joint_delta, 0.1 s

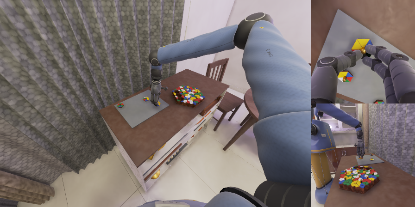R joints 108 28 -119 99 -68 12 11, 795 -139 78, 0 1 -100, -85 53 0, 2, tips 0 -13 175, 15 14 178, -15 9 176. Torso joints 659. Base. Head -10 42. Camera 140 -19 661, 73 -13 -67, -17 -98 0

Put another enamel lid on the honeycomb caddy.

R504521512467472519634498t500503499i500493498m500500500 B500500500
